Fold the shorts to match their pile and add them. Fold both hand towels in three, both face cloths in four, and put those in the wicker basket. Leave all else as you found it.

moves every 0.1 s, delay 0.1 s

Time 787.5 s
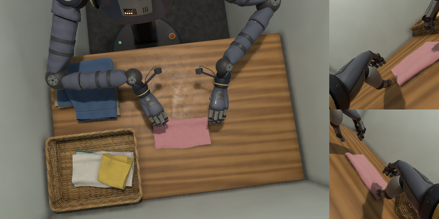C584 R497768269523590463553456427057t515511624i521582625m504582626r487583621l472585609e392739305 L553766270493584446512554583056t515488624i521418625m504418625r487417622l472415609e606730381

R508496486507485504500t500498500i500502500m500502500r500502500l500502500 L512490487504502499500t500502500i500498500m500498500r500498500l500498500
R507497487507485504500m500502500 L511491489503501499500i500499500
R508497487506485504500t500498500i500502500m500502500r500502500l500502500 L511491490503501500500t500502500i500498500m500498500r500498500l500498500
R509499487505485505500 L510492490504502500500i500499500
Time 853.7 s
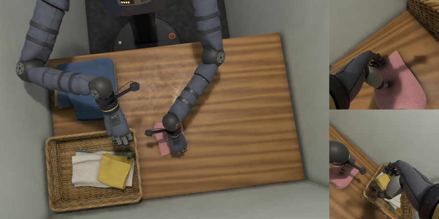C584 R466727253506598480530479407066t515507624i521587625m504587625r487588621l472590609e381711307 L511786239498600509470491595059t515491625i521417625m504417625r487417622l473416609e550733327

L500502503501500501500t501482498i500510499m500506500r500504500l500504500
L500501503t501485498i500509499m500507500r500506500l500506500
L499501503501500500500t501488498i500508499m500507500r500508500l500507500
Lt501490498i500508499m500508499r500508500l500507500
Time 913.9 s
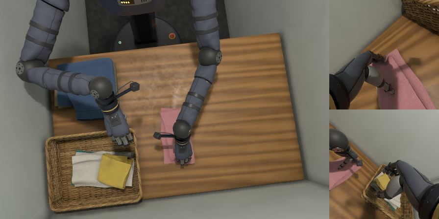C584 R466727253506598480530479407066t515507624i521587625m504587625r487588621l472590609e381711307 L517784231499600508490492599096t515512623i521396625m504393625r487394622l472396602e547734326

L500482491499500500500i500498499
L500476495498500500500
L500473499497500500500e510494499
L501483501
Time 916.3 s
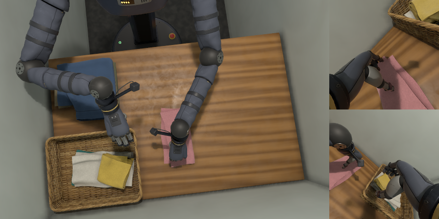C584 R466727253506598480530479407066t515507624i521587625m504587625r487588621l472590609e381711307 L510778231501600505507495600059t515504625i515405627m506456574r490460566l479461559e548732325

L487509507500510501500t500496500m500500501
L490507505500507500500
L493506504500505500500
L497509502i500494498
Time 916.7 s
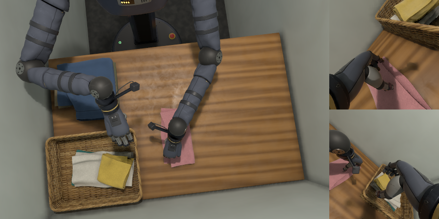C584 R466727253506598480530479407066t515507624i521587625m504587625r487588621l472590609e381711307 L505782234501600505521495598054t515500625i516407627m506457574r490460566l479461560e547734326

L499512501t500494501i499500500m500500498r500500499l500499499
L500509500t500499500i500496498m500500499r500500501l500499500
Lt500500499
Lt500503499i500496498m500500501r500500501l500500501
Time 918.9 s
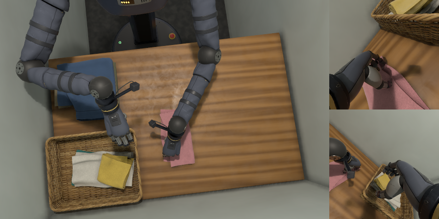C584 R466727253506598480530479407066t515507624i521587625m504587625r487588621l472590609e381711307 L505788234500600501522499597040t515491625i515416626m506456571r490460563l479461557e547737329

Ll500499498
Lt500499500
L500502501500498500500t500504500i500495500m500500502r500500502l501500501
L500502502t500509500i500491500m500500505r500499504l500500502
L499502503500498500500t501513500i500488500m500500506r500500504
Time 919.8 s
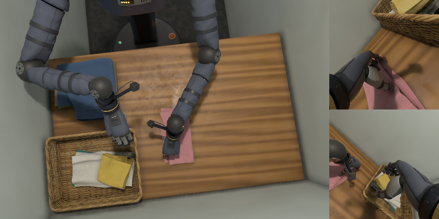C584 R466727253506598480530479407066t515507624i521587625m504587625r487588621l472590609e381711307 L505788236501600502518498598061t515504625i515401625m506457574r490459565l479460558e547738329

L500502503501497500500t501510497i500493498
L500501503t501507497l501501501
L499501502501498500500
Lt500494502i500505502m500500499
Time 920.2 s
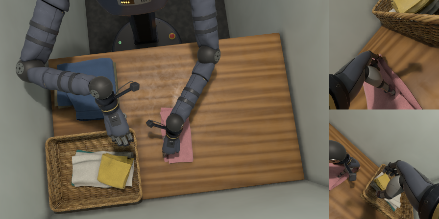C584 R466727253506598480530479407066t515507624i521587625m504587625r487588621l472590609e381711307 L504788237501600503514497599076t516516622i515394623m506457574r490459566l479461559e547738330

L500501500t499484505i500514504m500500497r500500497l500500498
L500501501500500500500t500477506i501520505
Lt500484504i500515504m500500497l501500497
L501503501t500494501i500505501m500500497r500500497l501499497
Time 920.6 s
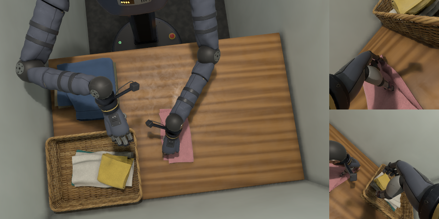C584 R466727253506598480530479407066t515507624i521587625m504587625r487588621l472590609e381711307 L504788237500600503514497599054t515501626i515407627m506457572r490459563l479461558e546738330

Lt500501500i500497500m500500497
Lt500504499i500494499m500500497r500500497l500500498
Lt500504499i500493498m500500497r499499498l500500498
L501504500t500505499i500494499m500500498
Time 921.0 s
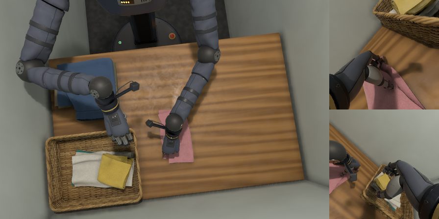C584 R466727253506598480530479407066t515507624i521587625m504587625r487588621l472590609e381711307 L504788237500600503514497599054t515500626i515407627m506456568r491460560l479460555e546738330

L501504499t500507498i500494498m500500502r500500502l500500501
L500503498t500509498i500490497m500500506r500500502l500501504
L500503498t500508498i500489497m500500506r500502504l500501503
L500503498t500507498i500489497m500500505r500502503
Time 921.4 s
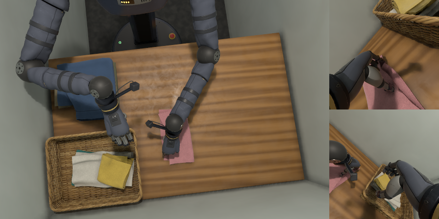C584 R466727253506598480530479407066t515507624i521587625m504587625r487588621l472590609e381711307 L504788236500600503514497599064t515508624i515403626m506457571r490459562l479461556e546738329

L500503498t500505499i500490497r500501503l500500502
L500502497i501494498
Lt501502499
L500501497r500499501l501500501
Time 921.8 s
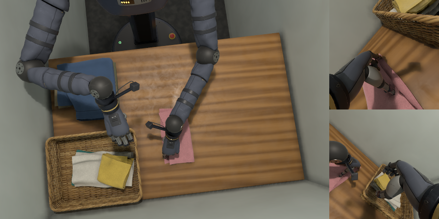C584 R466727253506598480530479407066t515507624i521587625m504587625r487588621l472590609e381711307 L504789235501600504513496599075t515514622i515392623m506457574r490461565l478461558e545738329

L499501497r500499501
L499501498
Lt500499501i500501500
Lt500498501
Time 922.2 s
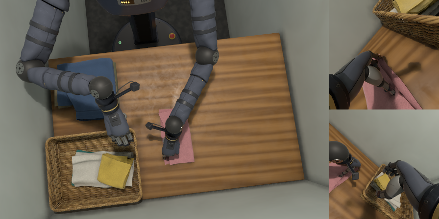C584 R466727253506598480530479407066t515507624i521587625m504587625r487588621l472590609e381711307 L504789235500600504513496599075t515515622i515392623m506457574r490460566l479461559e544737328

hold
Lt500498501i500501501
Li500502501
Lt500497500
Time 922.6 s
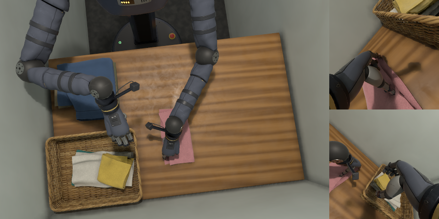C584 R466727253506598480530479407066t515507624i521587625m504587625r487588621l472590609e381711307 L504789235500600504513496599075t515514623i515392623m506457574r490460566l479461559e544737328

Li500503501
Lt500498500
Li500503501
Lt500499501i500503501
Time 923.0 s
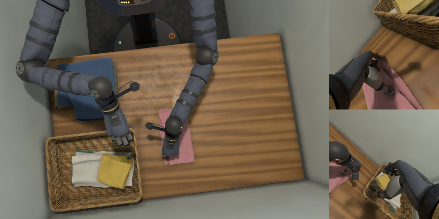C584 R466727253506598480530479407066t515507624i521587625m504587625r487588621l472590609e381711307 L504789235500600504513496599073t515512622i515393623m506457574r490460566l479461559e544737328

Li500503501
Li500504501
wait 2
Lt500499500i501504501
Li501505502
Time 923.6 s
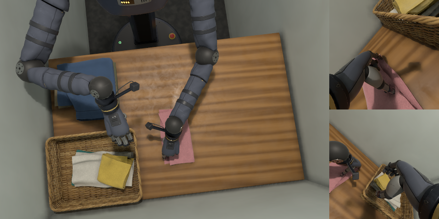C584 R466727253506598480530479407066t515507624i521587625m504587625r487588621l472590609e381711307 L504789235500600504513496599071t515512623i515396624m506457574r490460566l479461559e544737328

Li501506502
Li501507502
Li501507502
Li500507502
hold
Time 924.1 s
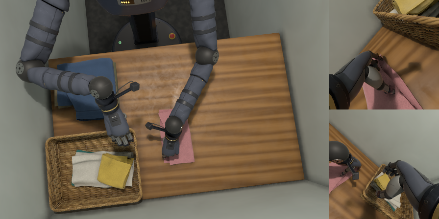C584 R466727253506598480530479407066t515507624i521587625m504587625r487588621l472590609e381711307 L504788234500600503513497599069t515512623i516400625m506457574r490460566l479461559e544737328

Lt500498500i500506501
hold
Lt500498500
Lt500498500
Lt500498500
Lt500498500
hold
Li500504501
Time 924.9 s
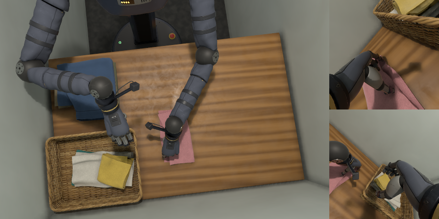C584 R466727253506598480530479407066t515507624i521587625m504587625r487588621l472590609e381711307 L504788234500600503514497599064t515509623i516403626m506457574r490460566l479461559e544737328

hold
L501496500
L501487501
L506475502t500501501
L513465504t500503501i500492498e520490499
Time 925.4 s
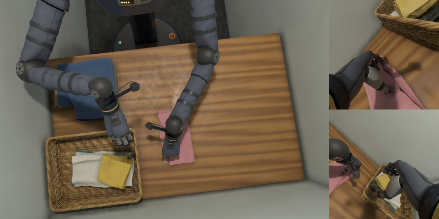C584 R466727253506598480530479407066t515507624i521587625m504587625r487588621l472590609e381711307 L504785235500600504514496599062t515508623i516406627m506457574r490460566l479461559e545737328

L521462507t500504500i500489497
L526464510500500500500i500489498
L530470513497500501500
L533476516494501501500
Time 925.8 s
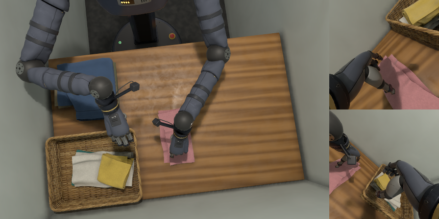C584 R466727253506598480530479407066t515507624i521587625m504587625r487588621l472590609e381711307 L514769238501600502513498599071t515512623i515396624m506457574r490460566l479461559e555733329

L536481519494501501500
L538483519494501501500
L539486518495500501500
L539488518496500501500
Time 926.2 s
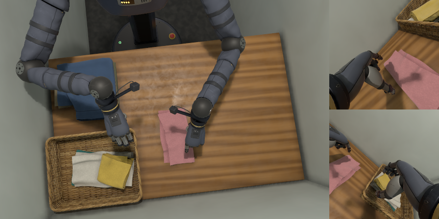C584 R466727253506598480530479407066t515507624i521587625m504587625r487588621l472590609e381711307 L529761246499600493515507599072t515513623i516395624m506457574r490460566l479461559e571734339

L538488519496501501500
L539487519496501500500
L539488519496500500500
L539489519497500501500
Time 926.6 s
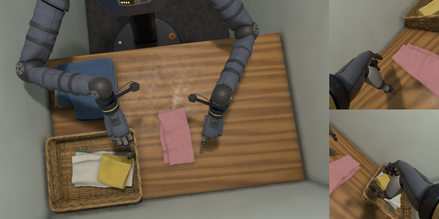C584 R466727253506598480530479407066t515507624i521587625m504587625r487588621l472590609e381711307 L546755253499599486515514598072t515513623i516395624m506457574r490460566l479461559e584733352

L539489519497500501500e527485531
L539489519497500501500
L533490516497500501500
L525492512498501500500
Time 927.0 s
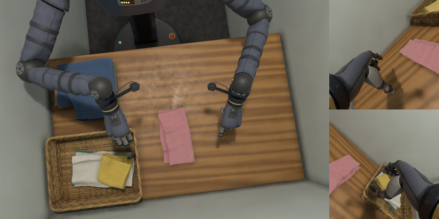C584 R466727253506598480530479407066t515507624i521587625m504587625r487588621l472590609e381711307 L563751261497598481515519597072t515513623i516395624m506457574r490460566l479461559e595727365

L514496507499500500500
L505499502
L501500500500500500500
hold
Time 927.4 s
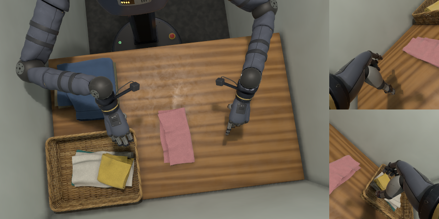C584 R466727253506598480530479407066t515507624i521587625m504587625r487588621l472590609e381711307 L568749264497598480515521597072t515513623i516395624m506457574r490460566l479461559e599723371

hold
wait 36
R501500500t500501500i500499500m500499500r500499500
R507504499501500500500t500502500r500496500l500496500
R515509497502501500500t500508500i500496500m500498500
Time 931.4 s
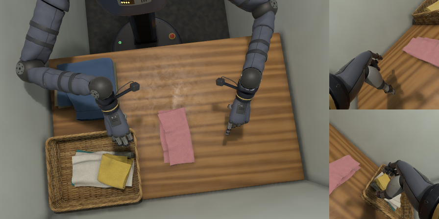C584 R466727253506598480530479407065t515507624i521587625m504587625r487588621l472590609e381711306 L568749264497598480515521597072t515513623i516395624m506457574r490460566l479461559e599723371

R525516496503502501500t500502500i500499500m500499500e524503491
R531521495503503501500t500508500i500495500m500497500
R533524495503503501500t500499500i500499500
R533525496503502501500
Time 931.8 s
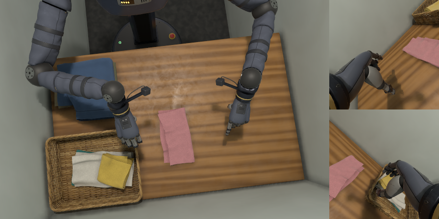C584 R475733251505599484528483405058t515511625i521584625m504586625r487584621l472586609e391712303 L568749264497598480515521597072t515513623i516395624m506457574r490460566l479461559e599723371

R531526496503502501500
R530527496503502501500
R530528496503502500500
R529529497502502500500
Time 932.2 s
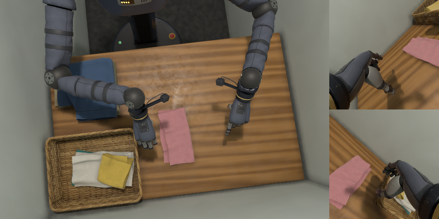C584 R489745249503599489525489404057t515511625i521583625m504584625r487584621l472586609e405717301 L568749264497598480515521597072t515513623i516395624m506457574r490460566l479461559e599723371

R528530497501502500500e529507501
R527529497501502500500
R526530497501502500500
R526532498501502500500
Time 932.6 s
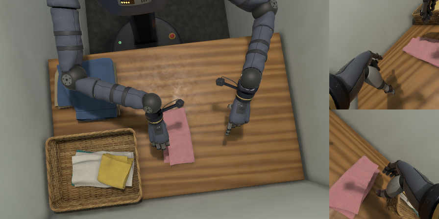C584 R501758248502600493522492403058t515511624i521583625m504584625r487584621l472586609e418720302 L568749264497598480515521597072t515513623i516395624m506457574r490460566l479461559e599723371

R525532498501502500500
R524532498501502500500e530502506
R520534498502502501500e528494503
R516534498502502501500e526493504
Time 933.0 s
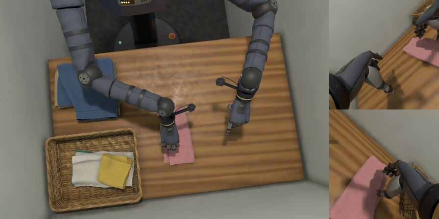C584 R512772247501600495519495402058t515511624i521583625m504584625r487584621l472586609e432723305 L568749264497598480515521597072t515513623i516395624m506457574r490460566l479461559e599723371

R508529498e517499505
R503521500
R499512501
hold
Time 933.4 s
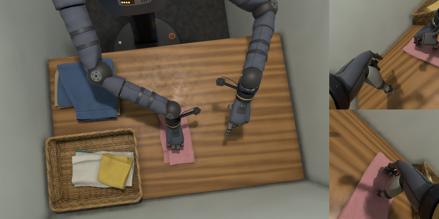C584 R517784246500600497517497402058t515511624i521583625m504584625r487584621l472586609e440722307 L568749264497598480515521597072t515513623i516395624m506457574r490460566l479461559e599723371

hold
R500500500
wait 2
R500502500
R500505500
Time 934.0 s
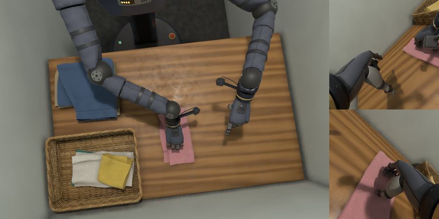C584 R516785246500600497517497402058t515511624i521583625m504584625r487584621l472586609e440723307 L568749264497598480515521597072t515513623i516395624m506457574r490460566l479461559e599723371

R500506500
R500505500
hold
hold
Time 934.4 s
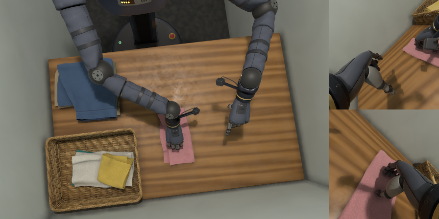C584 R516787246500600497517497402058t515511624i521583625m504584625r487584621l472586609e441724308 L568749264497598480515521597072t515513623i516395624m506457574r490460566l479461559e599723371

hold
Rt500499500
Rm499500500
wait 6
Ri500501500
Rm501500500
hold
Rt499499500
hold
hold
Rm500499501
hold
Rt500499500
hold
hold
Rm499500499
hold
hold
hold
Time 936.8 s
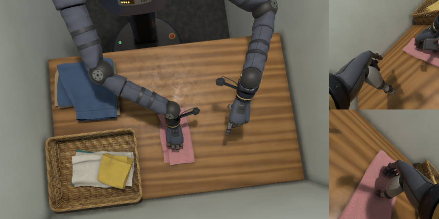C584 R517787246500600497517497402058t515510624i521583625m504583625r487584621l472586609e441724308 L568749264497598480515521597072t515513623i516395624m506457574r490460566l479461559e599723371

hold
Ri500499500
R500502500
R500502500501500500500
R500502500502500500500m501500500
hold
Ri500501500
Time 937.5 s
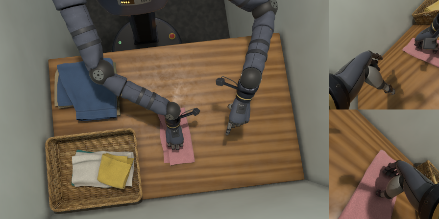C584 R517788246500600499517499402058t515510624i521583625m504583625r487584621l472586609e441724308 L568749264497598480515521597072t515513623i516395624m506457574r490460566l479461559e599723371

R499502501
Rm500501500
hold
R500502500
Rm500500501
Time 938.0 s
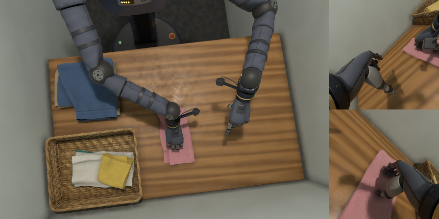C584 R517788246500600499517498402058t515510624i521584625m504584625r487584621l472586609e441724308 L568749264497598480515521597072t515513623i516395624m506457574r490460566l479461559e599723371

Ri500500501
hold
hold
Rt500502500m500499500r500494500l500495500
Rt501509499i500497499m500497499
